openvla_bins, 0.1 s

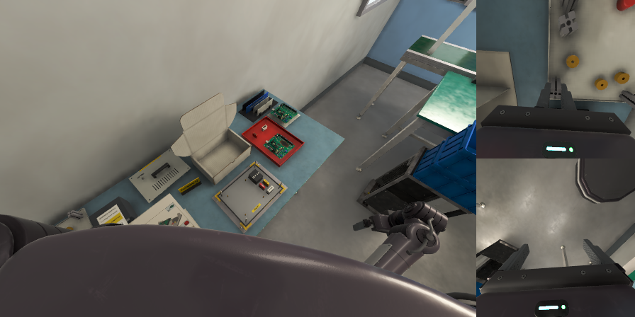R 507 271 645, 0 53 85, -99 -15 9, 110. L -554 343 609, 0 53 85, -66 -63 40, 19. Base. Head 10 58. Camera 739, 0 -53 -85

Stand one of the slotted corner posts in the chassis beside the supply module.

128 128 128 128 128 128 255 128 127 127 128 128 128 0 128 128 128 128 128
